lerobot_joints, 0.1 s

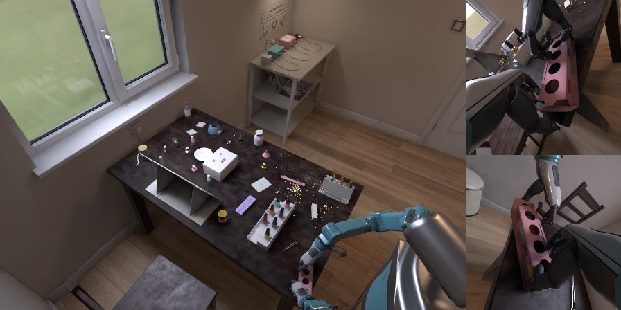R joints 17 33 -37 119 39 -66 -10, 383 -104 776, 1 1 -100, 56 83 1, 22, tips 17 21 106, 17 72 107, 6 43 74. L joints 22 26 -52 115 17 -63 16, 386 34 757, 3 -3 -100, -72 69 -5, 22, tips 16 -21 106, 16 -73 108, 6 -44 74. Torso joints 286. Base. Camera 454 541 2058, 31 -64 -71, -90 -44 0
{"right_j1.pos": 17.3, "right_j2.pos": 33.2, "right_j3.pos": -37.2, "right_j4.pos": 119.1, "right_j5.pos": 38.8, "right_j6.pos": -65.7, "right_j7.pos": -9.6, "right_grip.pos": 23, "right_thumb_x.pos": 16.6, "right_thumb_y.pos": 20.6, "right_thumb_z.pos": 105.9, "right_index_x.pos": 16.7, "right_index_y.pos": 72.0, "right_index_z.pos": 107.0, "right_middle_x.pos": 6.2, "right_middle_y.pos": 43.5, "right_middle_z.pos": 74.0, "left_j1.pos": 22.1, "left_j2.pos": 25.9, "left_j3.pos": -52.3, "left_j4.pos": 115.1, "left_j5.pos": 17.3, "left_j6.pos": -63.2, "left_j7.pos": 15.6, "left_grip.pos": 23, "left_thumb_x.pos": 16.2, "left_thumb_y.pos": -21.1, "left_thumb_z.pos": 106.3, "left_index_x.pos": 16.5, "left_index_y.pos": -72.7, "left_index_z.pos": 108.0, "left_middle_x.pos": 6.2, "left_middle_y.pos": -43.6, "left_middle_z.pos": 74.4, "t1.pos": 286.0, "forward.pos": 0.0, "left.pos": 0.0, "turn_left.pos": 0.0}

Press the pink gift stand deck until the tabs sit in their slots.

{"right_j1.pos": 17.0, "right_j2.pos": 33.1, "right_j3.pos": -37.6, "right_j4.pos": 117.9, "right_j5.pos": 38.7, "right_j6.pos": -64.9, "right_j7.pos": -10.2, "right_grip.pos": 27, "right_thumb_x.pos": 17.3, "right_thumb_y.pos": 19.5, "right_thumb_z.pos": 107.2, "right_index_x.pos": 15.6, "right_index_y.pos": 76.2, "right_index_z.pos": 109.4, "right_middle_x.pos": 6.2, "right_middle_y.pos": 43.4, "right_middle_z.pos": 74.1, "left_j1.pos": 22.7, "left_j2.pos": 25.2, "left_j3.pos": -52.4, "left_j4.pos": 115.0, "left_j5.pos": 17.2, "left_j6.pos": -63.9, "left_j7.pos": 15.7, "left_grip.pos": 23, "left_thumb_x.pos": 16.9, "left_thumb_y.pos": -21.5, "left_thumb_z.pos": 106.3, "left_index_x.pos": 16.9, "left_index_y.pos": -72.7, "left_index_z.pos": 107.9, "left_middle_x.pos": 6.3, "left_middle_y.pos": -43.7, "left_middle_z.pos": 73.8, "t1.pos": 285.5, "forward.pos": 0.1, "left.pos": -0.1, "turn_left.pos": 0.0}
